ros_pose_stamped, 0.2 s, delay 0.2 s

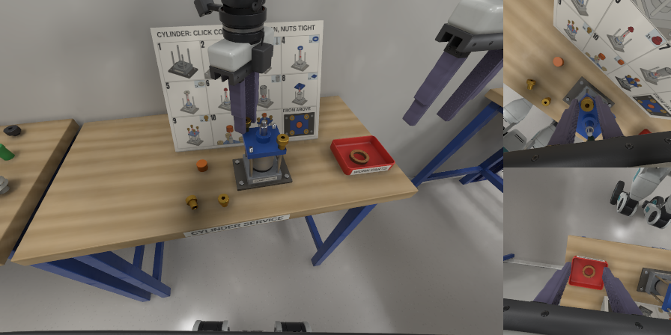R 463 -323 199, 0 0 -100, -19 98 0, 62. L 511 17 143, 0 0 -100, 86 -51 -1, 33. Base. Head 0 50. Camera 147 0 424, 64 1 -77, 1 -100 0
right_pose: {position: {x: 0.4629, y: -0.3225, z: 0.1985}, orientation: {x: -0.096, y: 0.995, z: 0.000, w: 0.000}}
right_gripper: {position: 0.0622}
left_pose: {position: {x: 0.5108, y: 0.0167, z: 0.1429}, orientation: {x: -0.870, y: -0.494, z: 0.001, w: 0.002}}
left_gripper: {position: 0.0329}
base: {forward: 0.0000, left: 0.0000, turn_left: 0.000}
head: {pan: 0.008, tilt: 0.878}

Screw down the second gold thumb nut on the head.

right_pose: {position: {x: 0.4630, y: -0.3223, z: 0.1985}, orientation: {x: -0.096, y: 0.995, z: -0.001, w: 0.000}}
left_pose: {position: {x: 0.5114, y: 0.0169, z: 0.1425}, orientation: {x: -0.871, y: -0.491, z: 0.002, w: 0.002}}
left_gripper: {position: 0.0000}
base: {forward: -0.0001, left: 0.0000, turn_left: 0.000}
